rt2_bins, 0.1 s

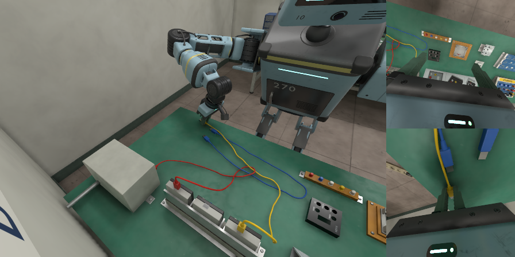R 401 -295 22, -5 -34 -94, 98 -17 1, 14. L 443 289 286, 0 0 -100, 0 100 0, 110. Base. Camera 936 49 536, -60 -46 -66, -58 81 -4

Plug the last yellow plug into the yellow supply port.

0 135 126 140 131 129 144 255 128 128 128 128 128 128 0 128 128 128
